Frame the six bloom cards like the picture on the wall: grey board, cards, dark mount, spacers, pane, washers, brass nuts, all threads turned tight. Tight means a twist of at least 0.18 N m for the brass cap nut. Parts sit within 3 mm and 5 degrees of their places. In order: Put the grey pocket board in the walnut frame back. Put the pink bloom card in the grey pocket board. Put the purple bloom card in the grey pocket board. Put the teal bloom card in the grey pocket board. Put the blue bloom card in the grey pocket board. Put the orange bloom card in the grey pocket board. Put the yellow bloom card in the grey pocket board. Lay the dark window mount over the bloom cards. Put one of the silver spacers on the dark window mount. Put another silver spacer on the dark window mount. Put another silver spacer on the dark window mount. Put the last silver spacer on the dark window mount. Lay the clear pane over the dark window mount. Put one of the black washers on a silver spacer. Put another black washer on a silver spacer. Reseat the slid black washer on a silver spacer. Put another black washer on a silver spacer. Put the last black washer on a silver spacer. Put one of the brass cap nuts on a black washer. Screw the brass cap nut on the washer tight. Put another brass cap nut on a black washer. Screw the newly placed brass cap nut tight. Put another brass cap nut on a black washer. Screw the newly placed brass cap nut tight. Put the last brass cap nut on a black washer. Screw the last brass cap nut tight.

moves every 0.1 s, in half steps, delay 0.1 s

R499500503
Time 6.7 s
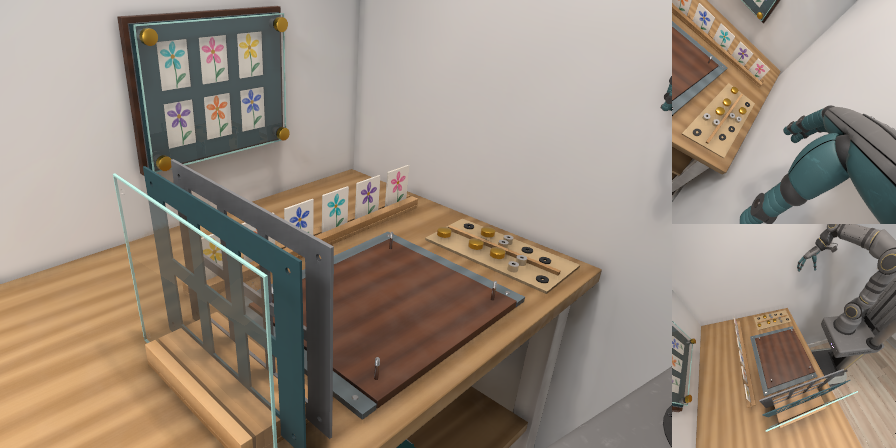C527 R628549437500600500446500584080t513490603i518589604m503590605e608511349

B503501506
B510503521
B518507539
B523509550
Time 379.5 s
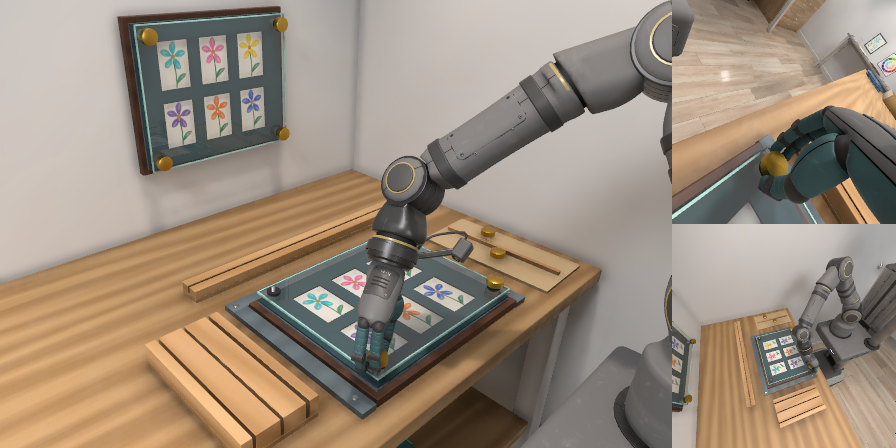C527 R516614385499600500452500413022t512520605i520554606m506555605e588523395

Rt501502500i500497500
R500500500500504500500t502513496i499493498m500496497
R501500502499514498500t503524492i498489496m499491496
R501500502499528498500i498489496
R503498501500538500500t503520493
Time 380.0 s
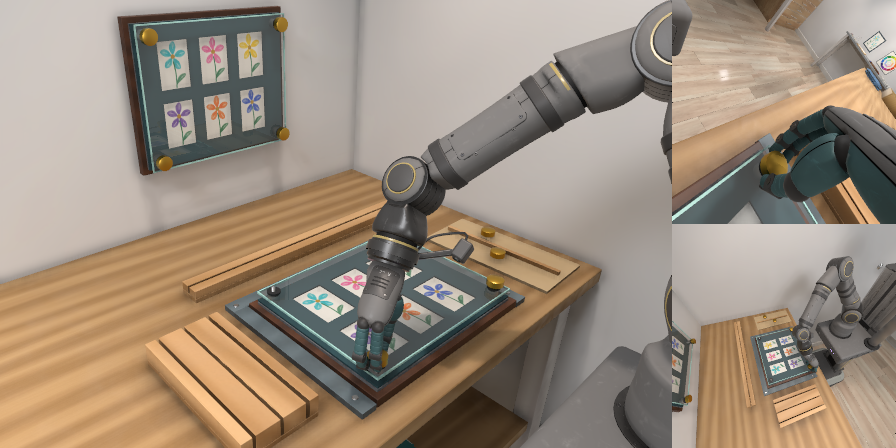C527 R516615385500600500448500415018t511522604i520553605m505553605e589522394

R502498499500544500500t504520494
R500498500500546500500t506522492i498488496m500491496
R500498500500544500500t508525491i498487495m500489495
R501498502500532500500t509528489i497487495m500488494
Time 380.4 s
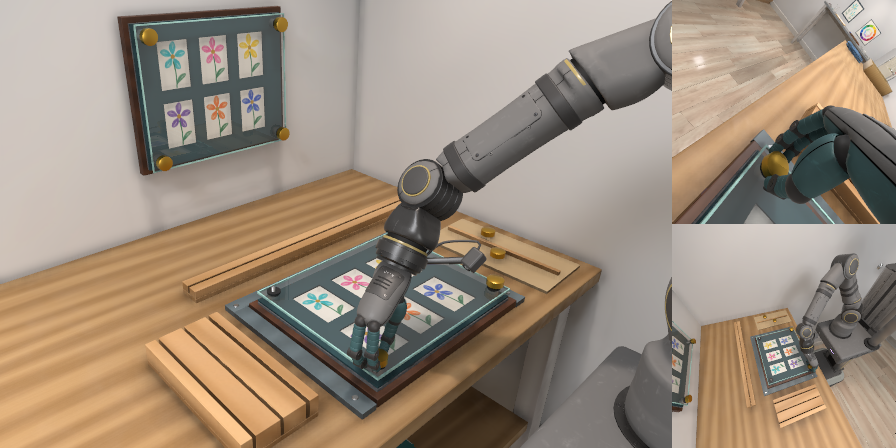C527 R516614385500600500429500429017t508522604i521552605m505553605e592519389

Rt511528489
hold
R499498503500504500500t513527489m498487494
hold
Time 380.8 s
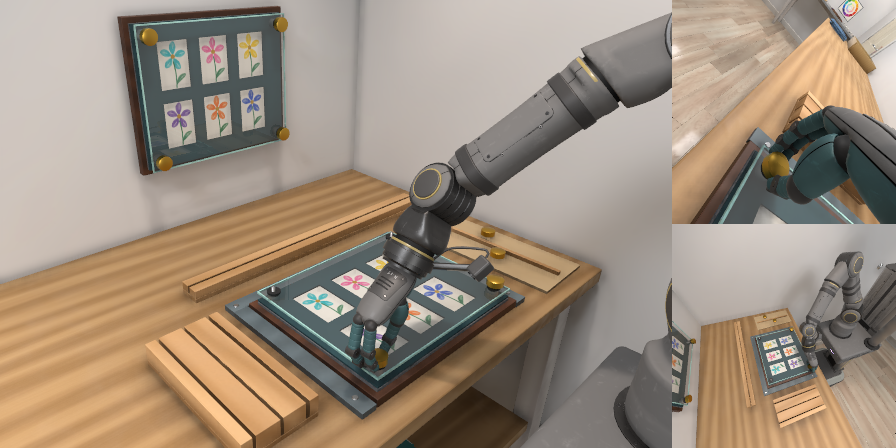C527 R516615385500600500423500437017t506523604i520552605m506554605e592518388

Rt514527489i498487495
R499498503500508500500
R501498502500518500500t515527489i497486495
R501498502500528500500
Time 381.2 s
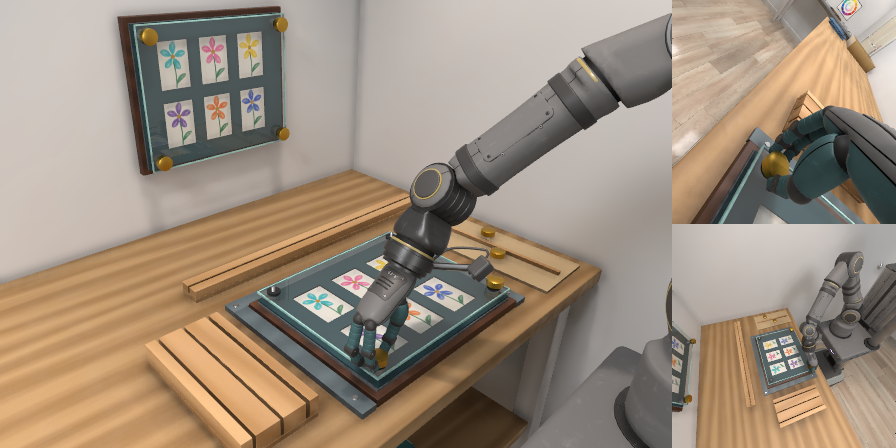C527 R516615385500600500421500438016t506523603i521551605m505554605e593517387

R501498502500536500500
R500498500500532500500t516527489i497485494
R500500500
hold
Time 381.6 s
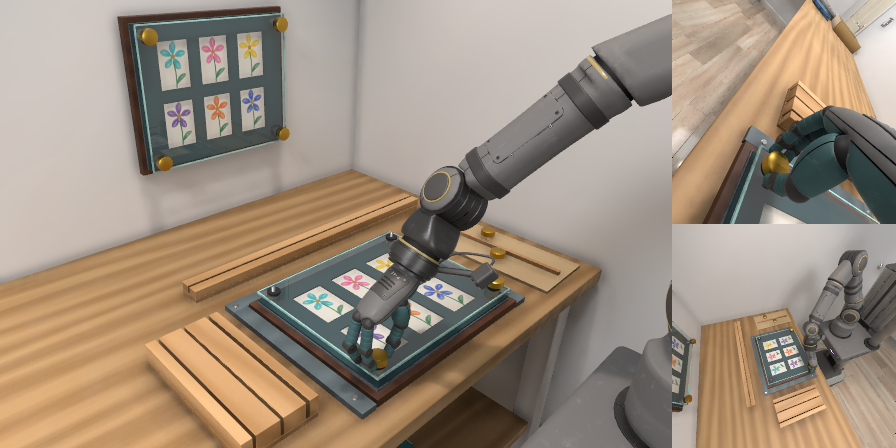C527 R516615385500600500412500452017t513523604i520552605m504554605e594516384

hold
hold
R499498503500514500500
R499498503500526500500t507527489
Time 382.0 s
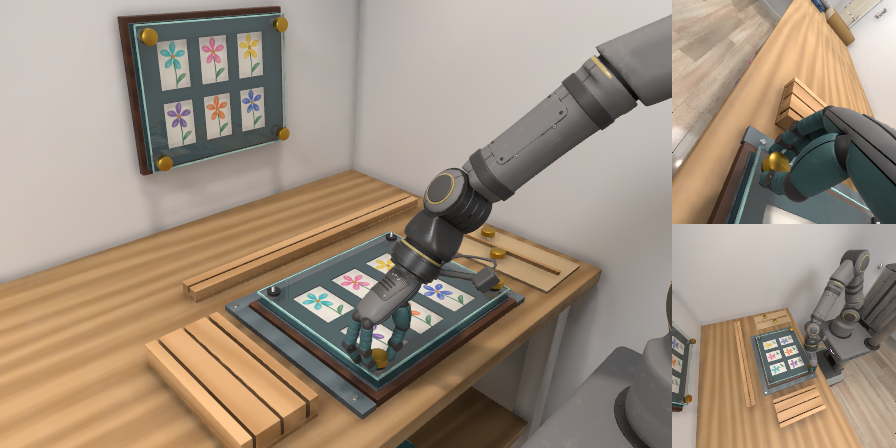C527 R516615384500600500411500454017t514523604i520551605m504554605e594516383

R499498503500536500500
R499500503500536500500
R499500503500528500500
hold
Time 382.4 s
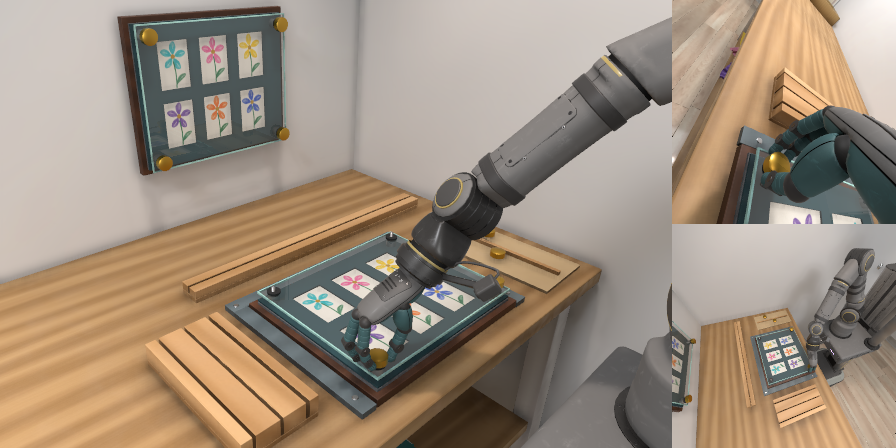C527 R516615384500600499404500471017t514523604i520551605m504555605e595514379

hold
R501498509t498522491m500485493
Rt495519492
Rt492512495i498489496m501486495
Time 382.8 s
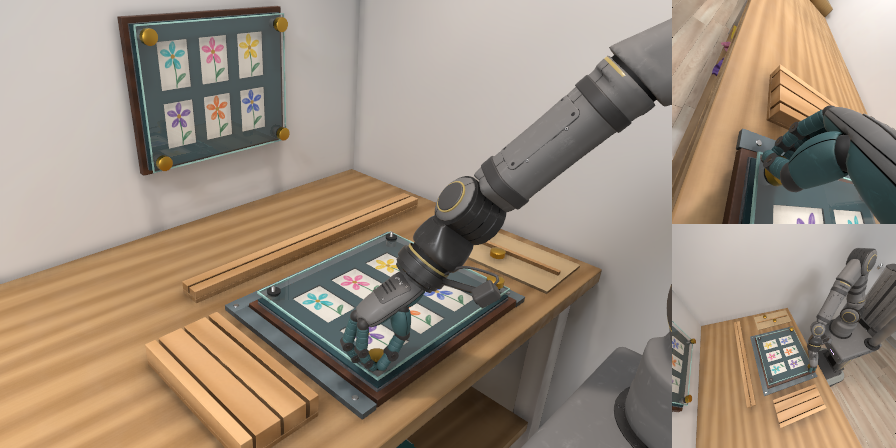C527 R515615383500600500403500474000t524541598i519547604m504552604e595514378

R505486511t491503500i499492498m501490497
R503466512t491498502i499494499m501492498
R505458511t490495503i499496499m500493498
Rt490493503i499497499m500494498
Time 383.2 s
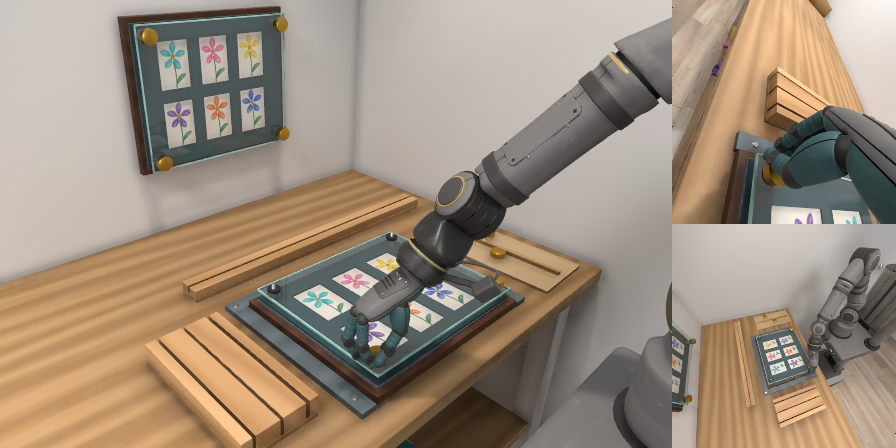C527 R515611384500600499403499474000t524540599i519547605m505552605e595512373

R504484510t490492503i500498499m500495498
Rt490492503i500499499m500496498
Rt490491503
Rt490491503m500497499
R502498503t490491503i500499500
